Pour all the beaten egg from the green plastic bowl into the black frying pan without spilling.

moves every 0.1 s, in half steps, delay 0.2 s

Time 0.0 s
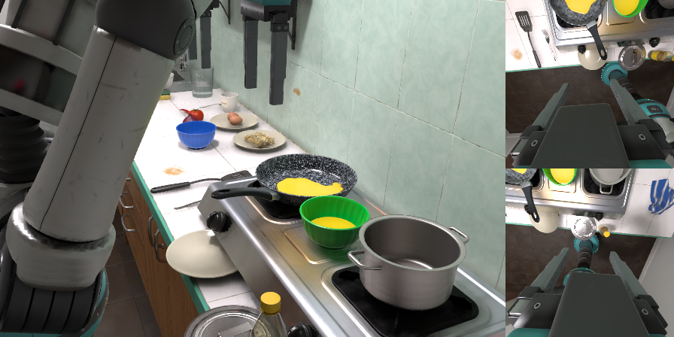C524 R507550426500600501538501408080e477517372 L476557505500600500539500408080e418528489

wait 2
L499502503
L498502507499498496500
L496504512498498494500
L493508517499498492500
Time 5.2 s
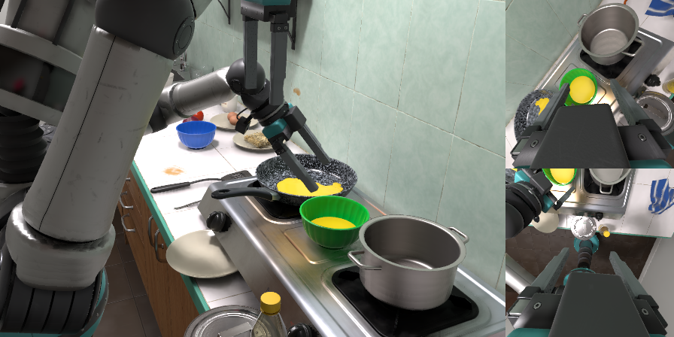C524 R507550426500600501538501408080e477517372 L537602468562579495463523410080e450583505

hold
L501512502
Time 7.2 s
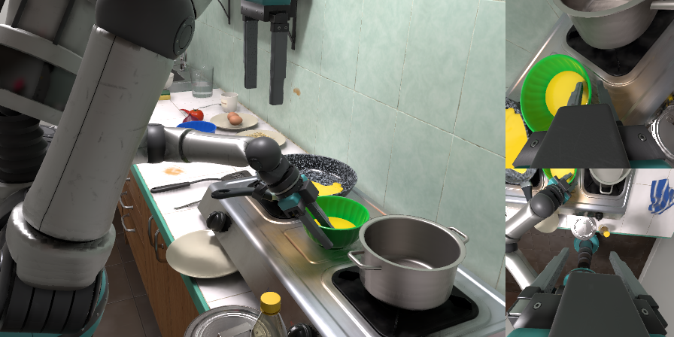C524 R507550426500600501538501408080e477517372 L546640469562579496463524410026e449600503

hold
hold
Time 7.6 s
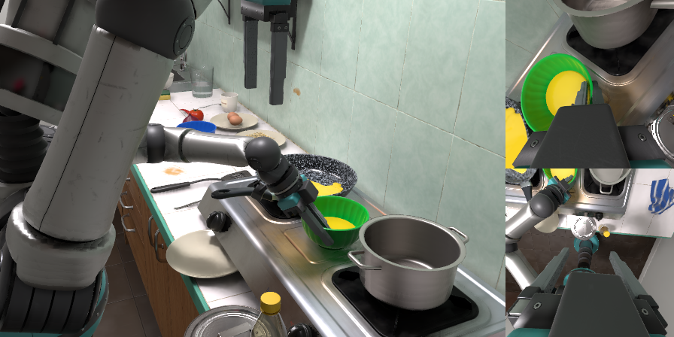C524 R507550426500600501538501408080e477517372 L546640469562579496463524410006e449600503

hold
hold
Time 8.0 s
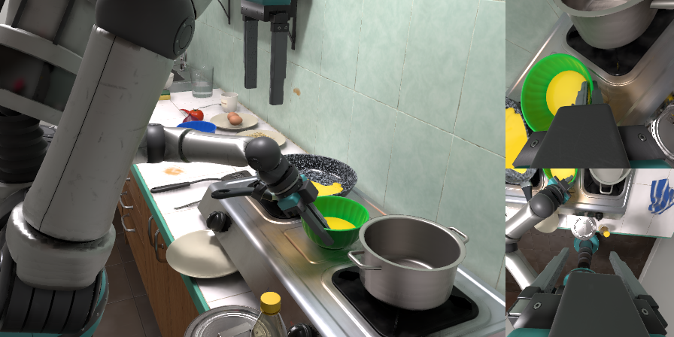C524 R507550426500600501538501408080e477517372 L546640469561579496463523410006e449600503

L502448499
L503428501
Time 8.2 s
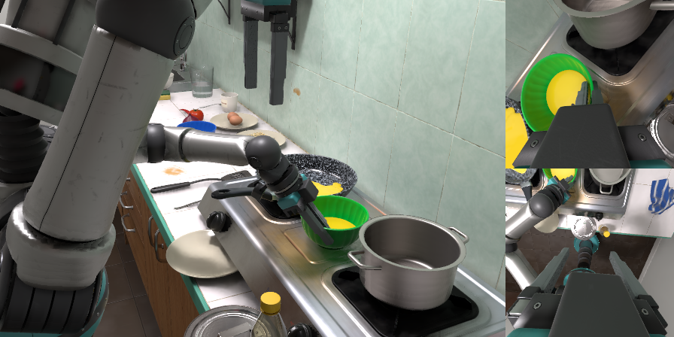C524 R507550427500600501538501408080e477517372 L545636469561579495463523410006e450599503

L506418511500492500500
L512422523500482500500
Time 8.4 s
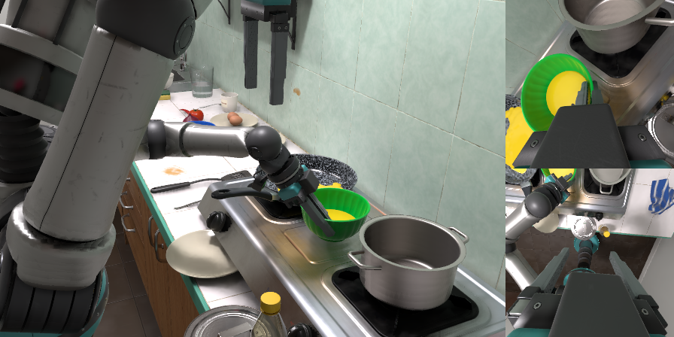C524 R507550426500600501538501408080e477517372 L546628470561579496464523410006e451596503

L519442536501474497500
L521466543501470497500
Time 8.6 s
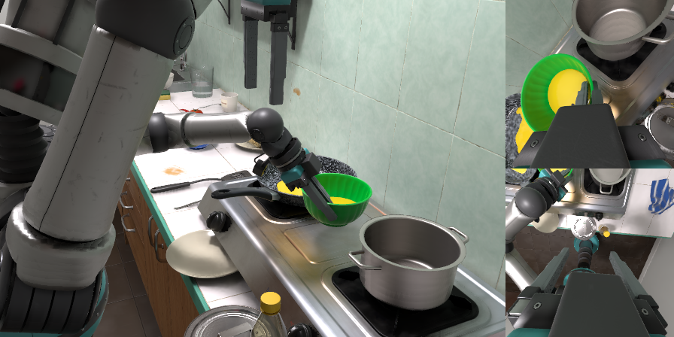C524 R507550426500600501538501408080e477517372 L547620473561579501472523407006e453592503

L523482549500466500500
L524490551500466500500
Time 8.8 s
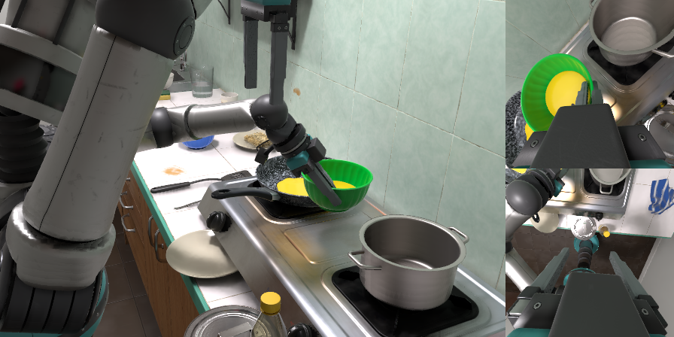C524 R507550426500600501538501408080e477517372 L549618477561579506480523405006e455590502

L522490547495466498500
L521486543489468493500
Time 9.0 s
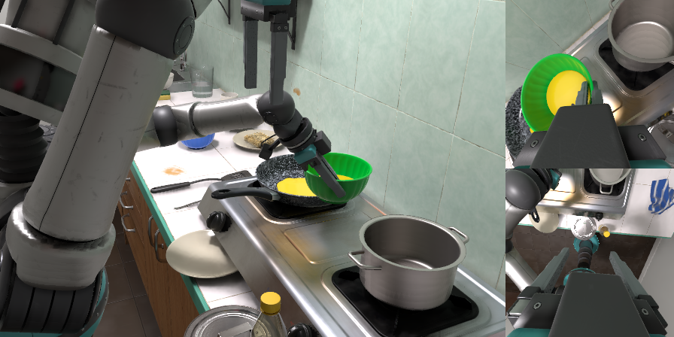C524 R507550426500600501538500408080e477517372 L553616483559579515496522402006e457589500

L518480540484472491500
L517478537482476489500
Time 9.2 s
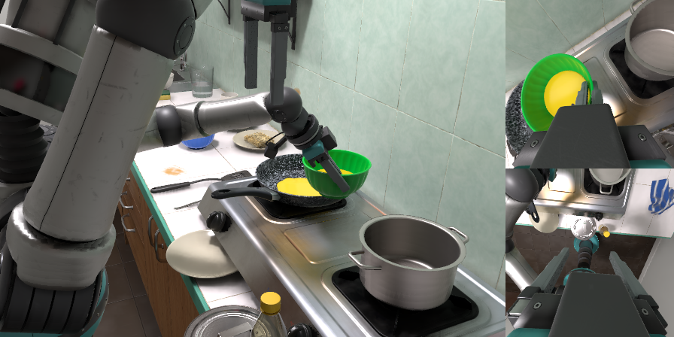C524 R507550426500600501538500408080e477517372 L554615487559579518506518402006e459589499

L515476533479478488500e495492504
L513476532478480486500
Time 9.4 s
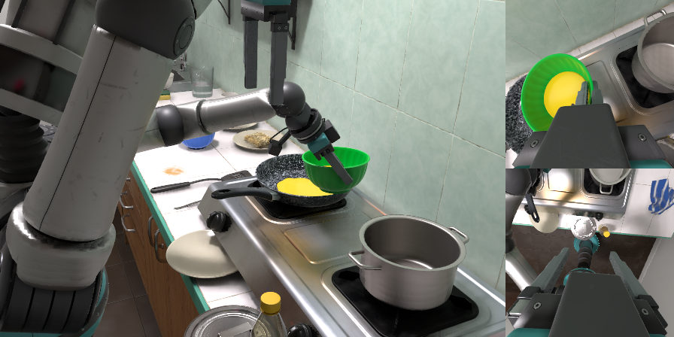C524 R507550427500600501538500408080e477517372 L556613491561578517516510402006e459588499

L510478528480484484500
L507482527482486485500
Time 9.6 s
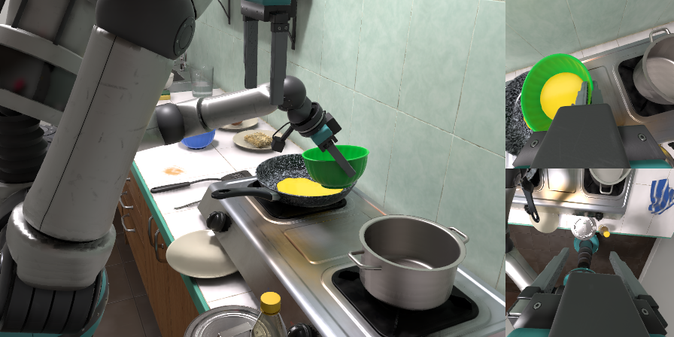C524 R507550426500600501538501408080e477517372 L558610495563576515523500403006e458588500

L505486521486490490500
L504488511491494492500
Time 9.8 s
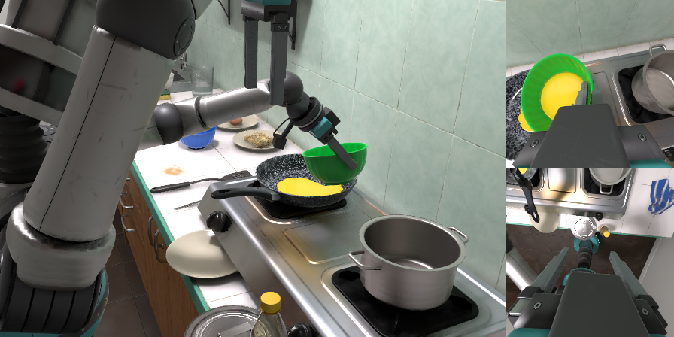C524 R507550427500600501538501408080e477517372 L559608498567573513528491405006e457589501

hold
hold
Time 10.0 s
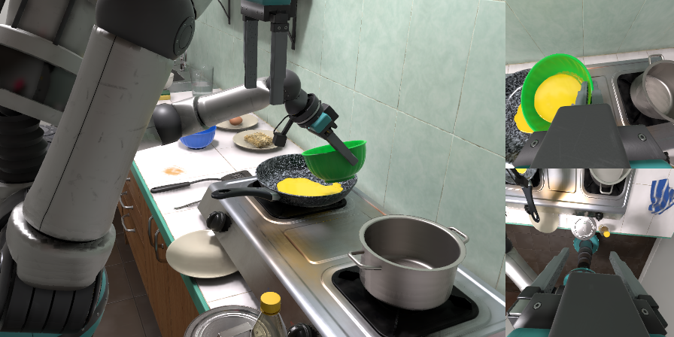C524 R507550426500600501538501408080e477517372 L559607499569572512531486406006e456589501

L498500501
hold
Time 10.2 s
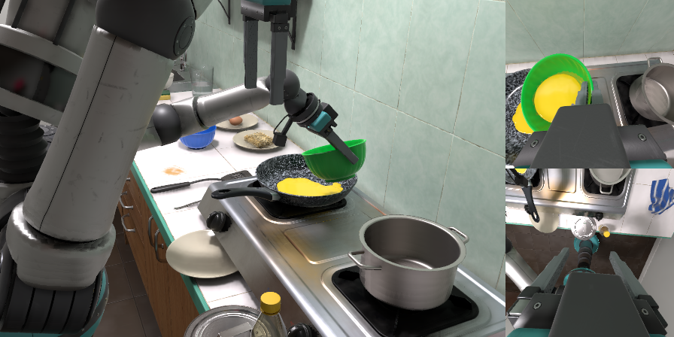C524 R507550427500600501538501408080e477517372 L559607499569571512531486406006e456589501

hold
hold
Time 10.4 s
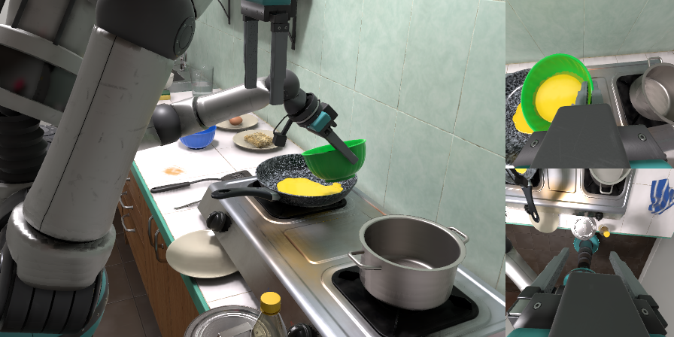C524 R507550427500600501538501408080e477517372 L559607499569571512531486406006e456589501

hold
hold
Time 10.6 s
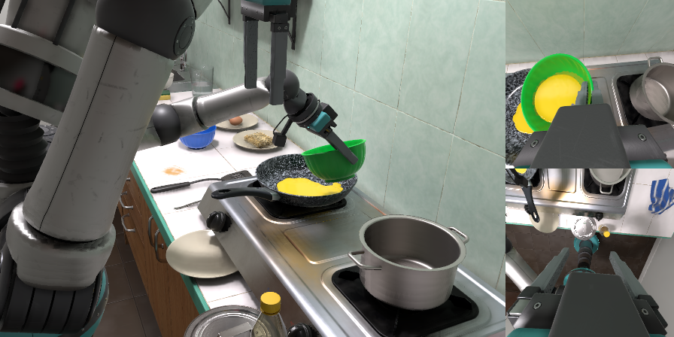C524 R507550427500600501538501408080e477517372 L559607499569571512531486406006e456589501

L500496500497498499500
L499492503494498494500
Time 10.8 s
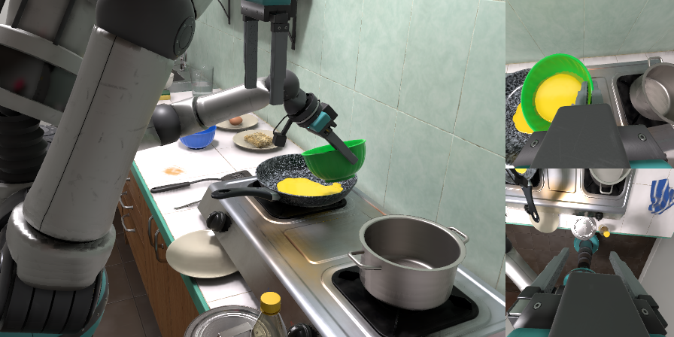C524 R507550427500600501538501408080e477517372 L559607499569571512531486406006e456589501

L496486506488500489500
L494484506482500485500
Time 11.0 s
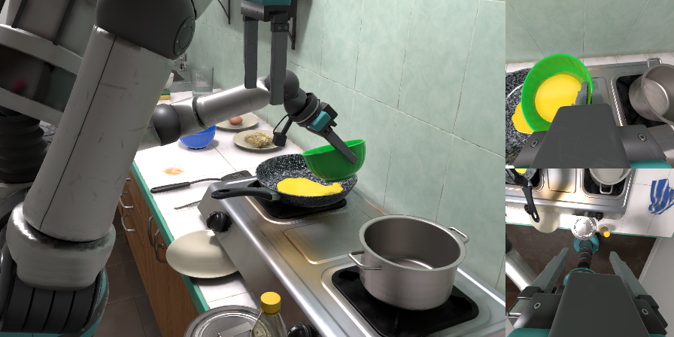C524 R507550426500600501538501408080e477517372 L559606499571570510531481407006e455589502

L494482506477500482500
L492484509477500482500
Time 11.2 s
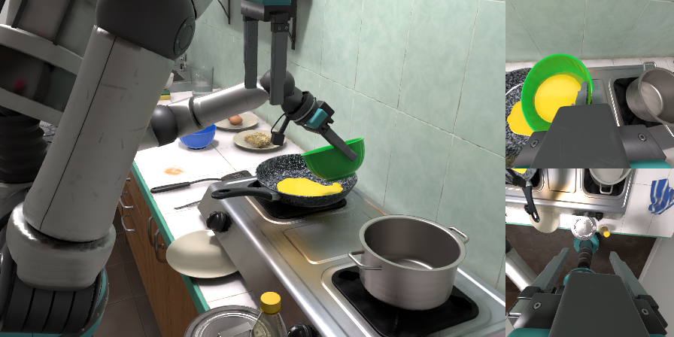C524 R507550427500600501538501408080e477517372 L559604500574567505530475408006e452591503

L491484511479500482500
L491486511482500483500
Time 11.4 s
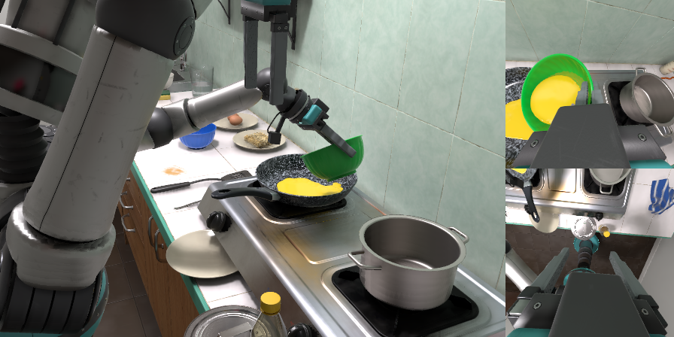C524 R507550426500600501538501408080e477517372 L558602501580560498527462412006e449593505

L491490511485500486500
L491492511485500488500
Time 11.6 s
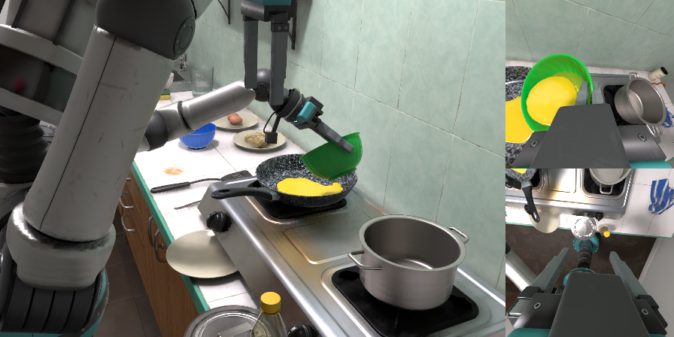C524 R507550427500600501538501408080e477517372 L557601502583556495525455414006e446595506

L491492510485500486500
L489492512485500486500
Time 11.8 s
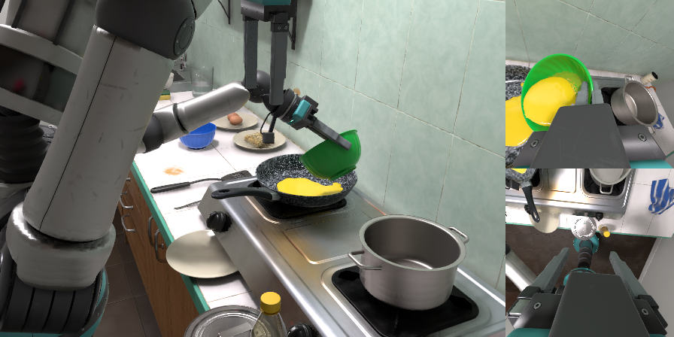C524 R507550426500600501538501408080e477517372 L556601503585552491523449417006e443597507

L489494512483500489500
L490494514483500489500
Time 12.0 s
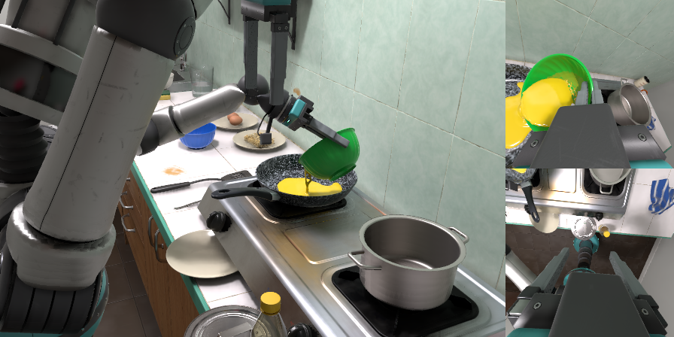C524 R507550427500600501538501408080e477517372 L555599505588545487519441421006e440598508

L490496514485500486500
L488496515485500486500
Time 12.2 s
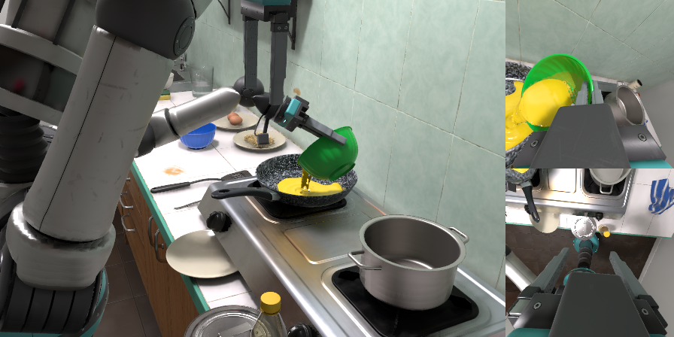C524 R507550426500600501538501408080e477517372 L554599506590542485517437424006e438600508

L488496515483500487500
L489496517483500487500e475514502
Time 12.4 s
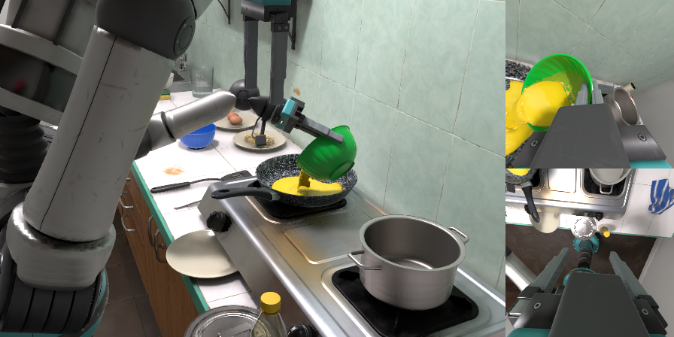C524 R507550427500600501538501408080e477517372 L552598508592534482512430430006e435602509

L487498517485498486500e476512504
L485496518485498488500
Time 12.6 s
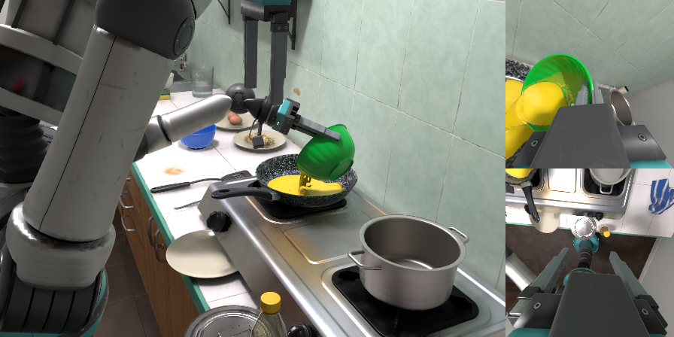C524 R507550426500600501538501408080e477517372 L551598510593530480509426433006e433604509

L486496515483500489500
L487494517483500487500
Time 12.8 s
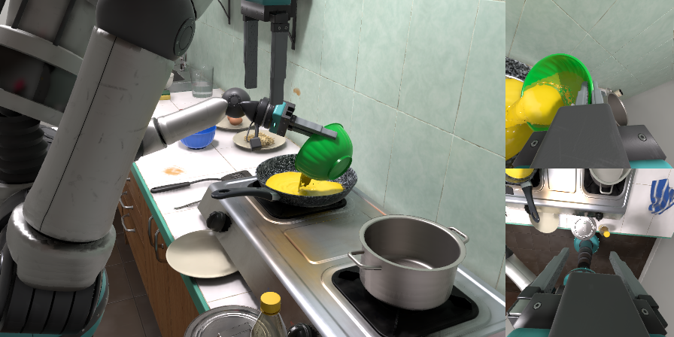C524 R507550426500600501538501408080e477518372 L549598512595523479505421439006e430605509

L487494519482500485500
L486494520482500485500
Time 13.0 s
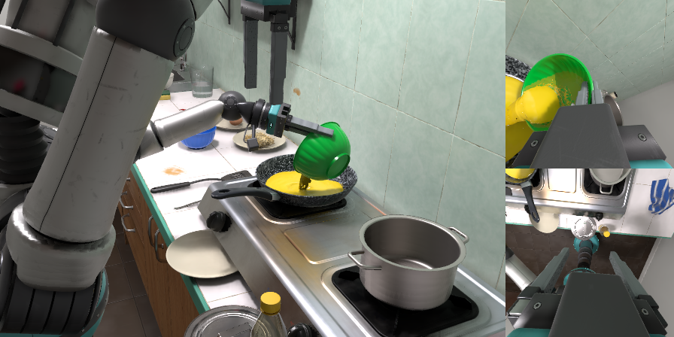C524 R507550426500600501538501408080e477518372 L548597514596516477501417445006e429607509

L483492518482500485500
L482492521480500484500
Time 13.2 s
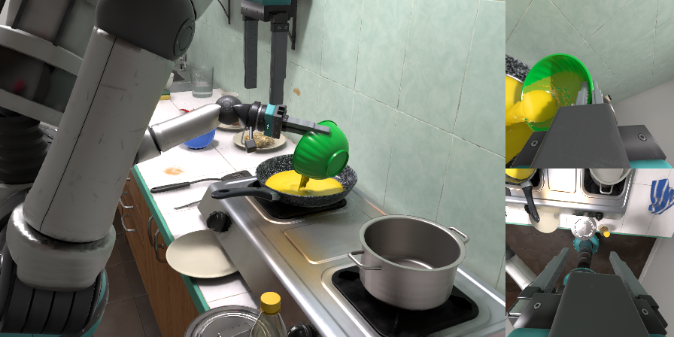C524 R507550427500600501538501408080e477518372 L547596516597511477497414449006e428610508

L481492525477500482500
L478492529476500481500
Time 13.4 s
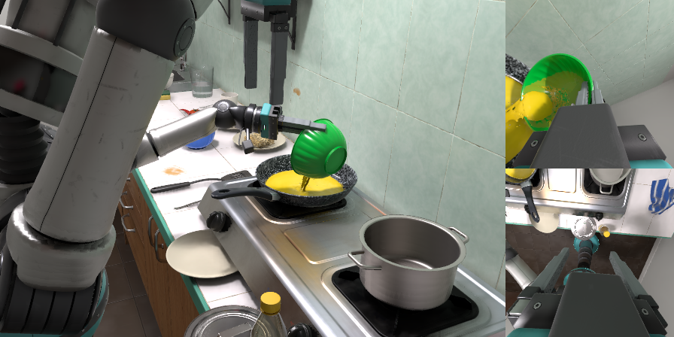C524 R507550426500600501538501408080e477518372 L545595518597503476492410456005e427613507

L477494531474500479500
L476498529474500479500
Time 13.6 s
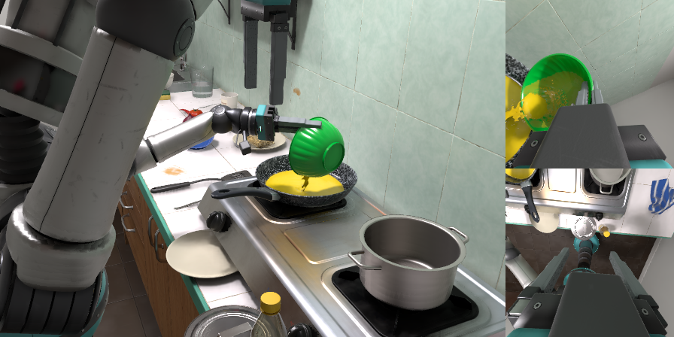C524 R507550426500600501538501408080e477518372 L542594521597494476485408465005e426617505

L476500529476500481500
L479500526477500482500
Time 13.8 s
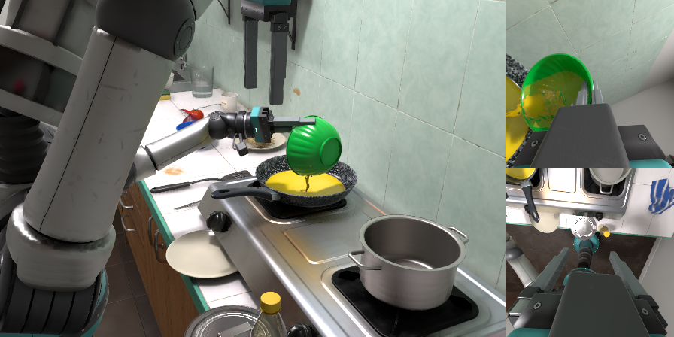C524 R507550426500600501538501408080e477518372 L539594525596482477477406476005e427621503

L485502518483500487500
L491502511490500491500
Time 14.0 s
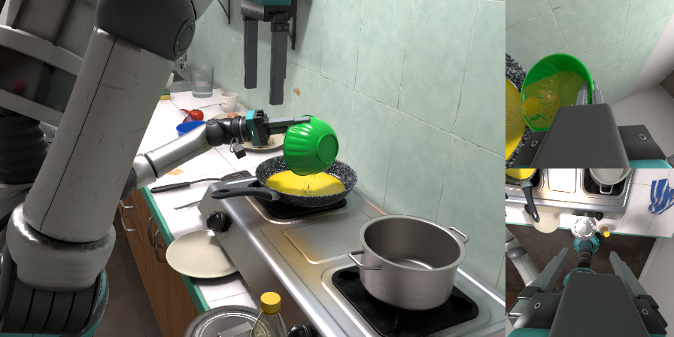C524 R507550426500600501538501408080e477518372 L537594528594474479471406484005e427624501

L496500506
hold
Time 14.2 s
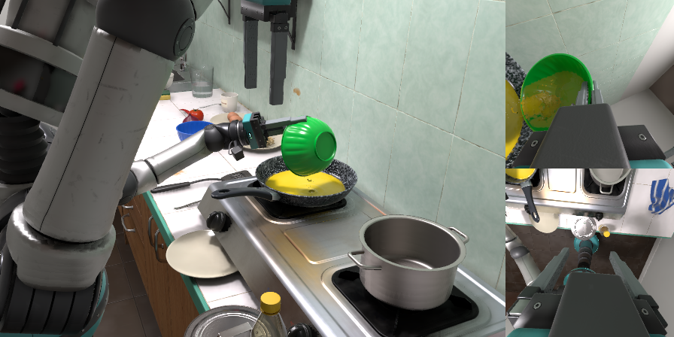C524 R507550426500600501538501408080e477518372 L536594529594471480468406486005e428626500

hold
hold
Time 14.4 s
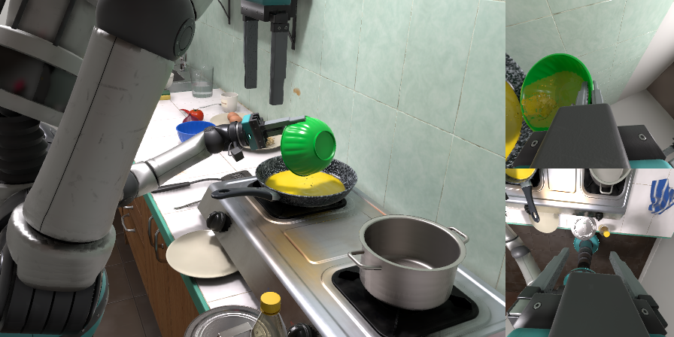C524 R507550426500600501538501408080e477518372 L536594529594471480468406487005e428626499

hold
hold
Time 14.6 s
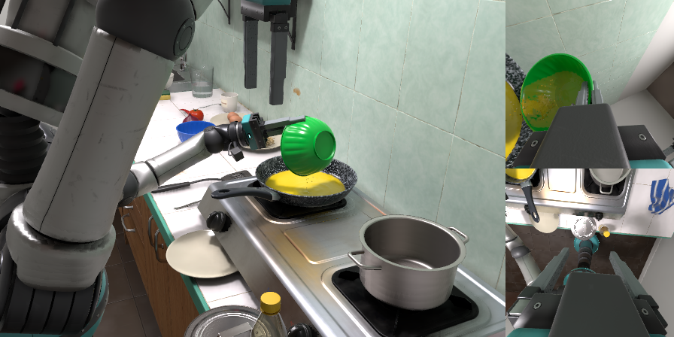C524 R507550426500600501538501408080e477518372 L536594529594471480468406486005e428626500

hold
hold
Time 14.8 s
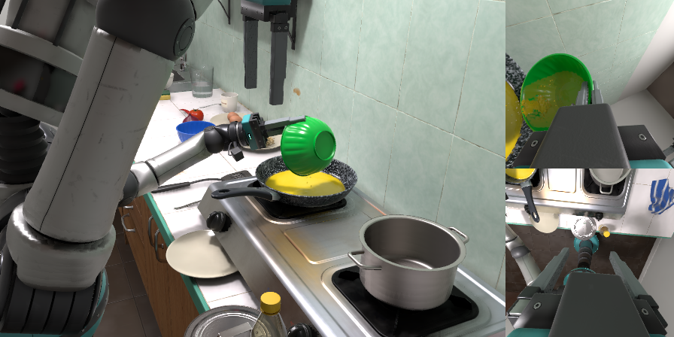C524 R507550426500600501538501408080e477518372 L536594529594471480468406486005e428626500

hold
hold
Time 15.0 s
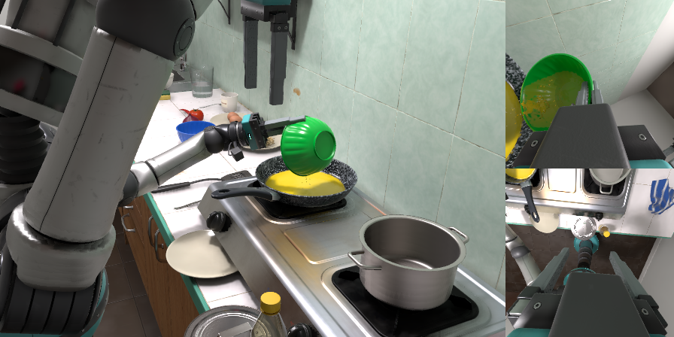C524 R507550426500600501538501408080e477518372 L536594529594471480468406486005e428626500

hold
hold
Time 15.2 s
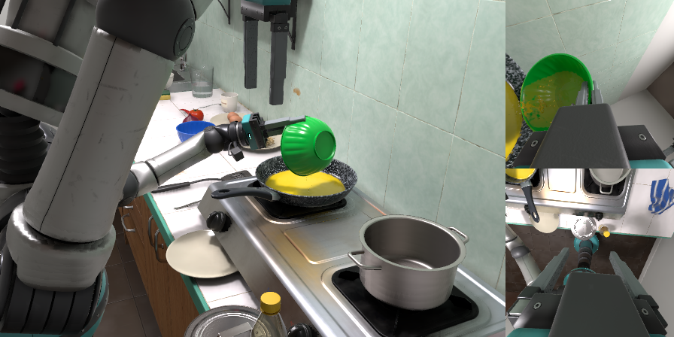C524 R507550426500600501538501408080e477518372 L536594529594471480468406486005e428626500

hold
hold
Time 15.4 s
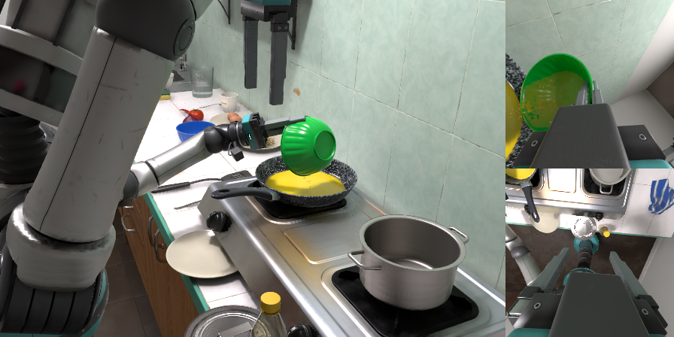C524 R507550426500600501538501408080e477518372 L536594529594471480468406486005e428626500

hold
hold
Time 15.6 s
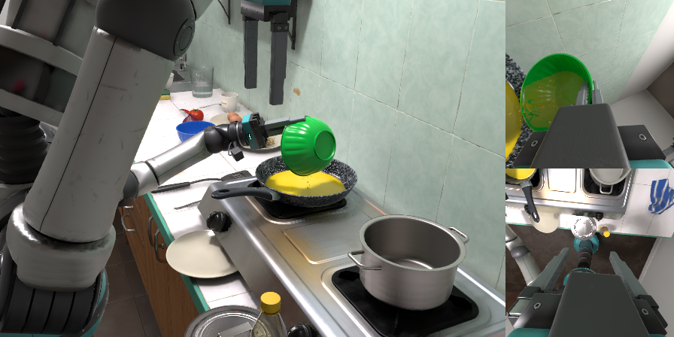C524 R507550426500600501538501408080e477518372 L536594529594471480468406486005e428626500

hold
hold
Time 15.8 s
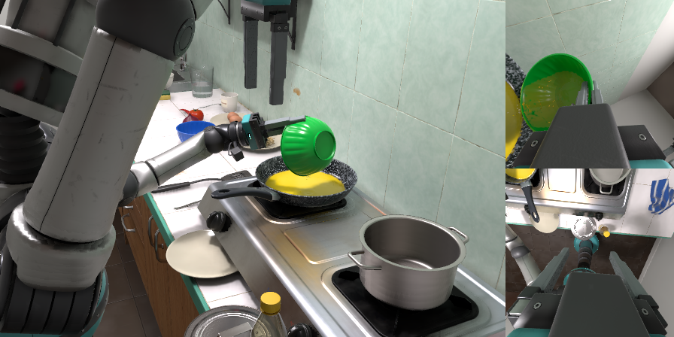C524 R507550426500600501538501408080e477518372 L536594529594471480468406486005e428626500

hold
hold
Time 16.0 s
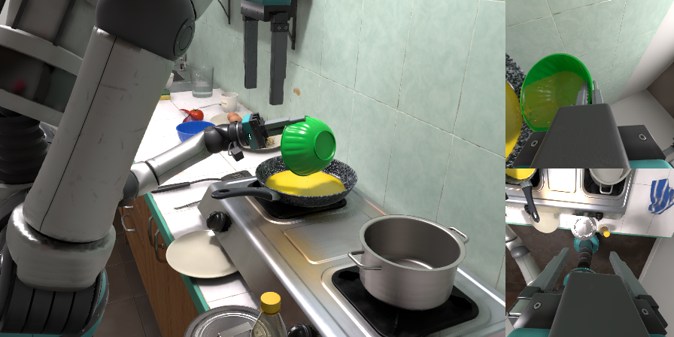C524 R507550426500600501538501408080e477518372 L536594529594471480468406486005e428626500

hold
L502500499
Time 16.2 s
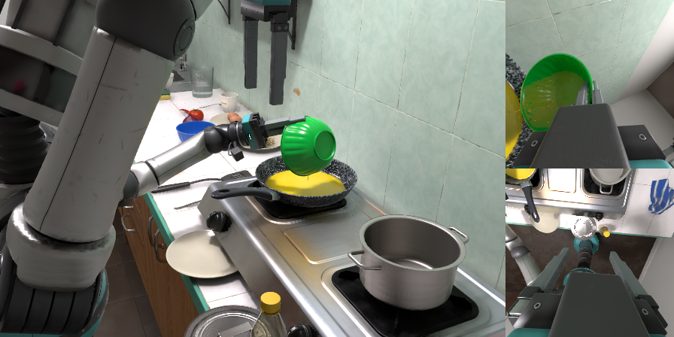C524 R507550426500600501538501408080e477518372 L536594529594471480468406486005e428626500

L506498492506500504500
L513498483513500513500
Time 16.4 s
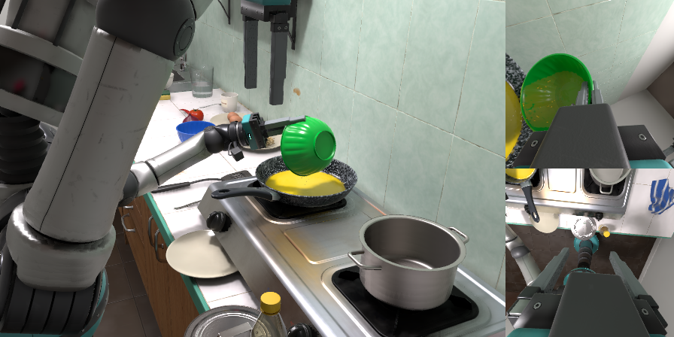C524 R507550426500600501538501408080e477518372 L536595529594472480468406486005e428626500

L525498468526500521500
L535500454538500529500e490448533
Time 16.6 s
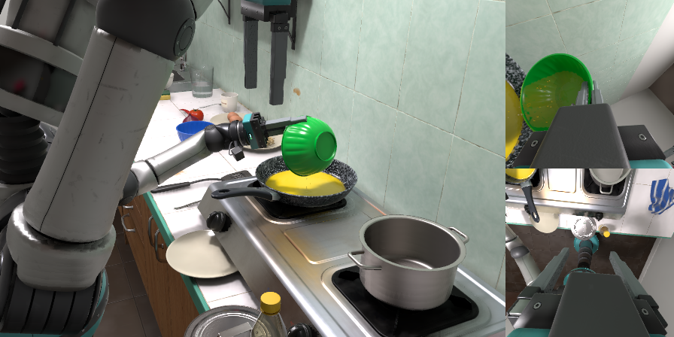C524 R507550426500600501538501408080e477518372 L537594527595476479472406482005e428624501

L541508448543500534500e493434536
L541514448546500535500
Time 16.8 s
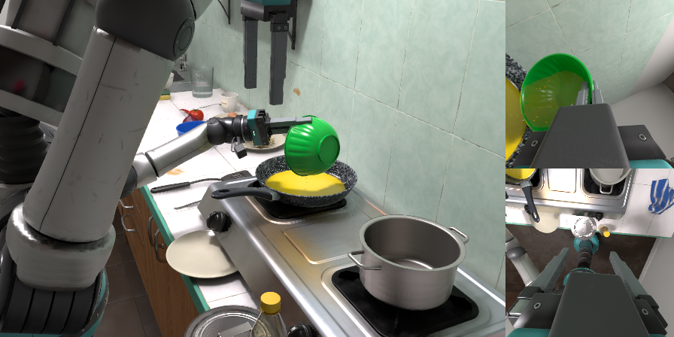C524 R507550427500600500538500408080e477517372 L541594522597490476482407469005e427619504

L540518449546502537500
L536518450546502537500
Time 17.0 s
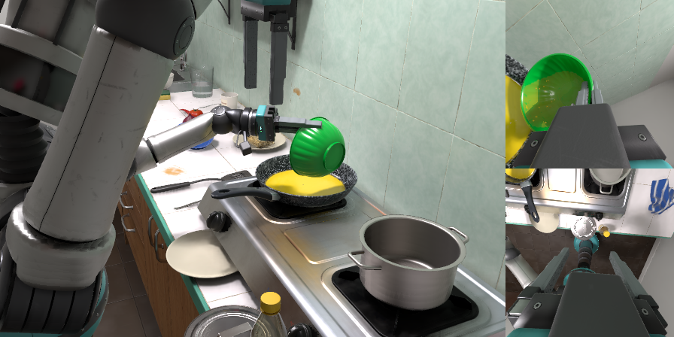C524 R507550426500600501538500408080e477517372 L546596516597506476494412453005e427611508

L532514451546502537500
L530512452546504537500
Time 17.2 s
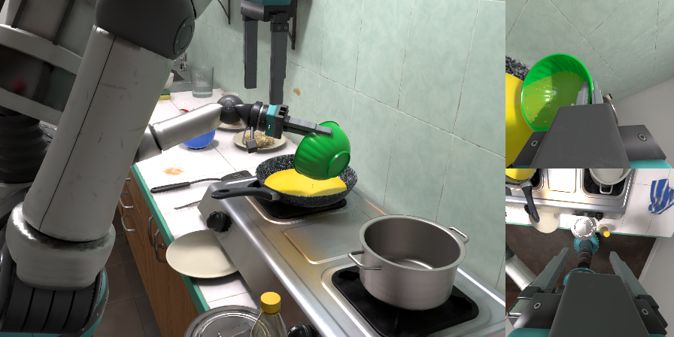C524 R507550426500600501538500408080e477517372 L551599509594528479508425434005e431604509

L526512453546506537500
L522516452548508534500
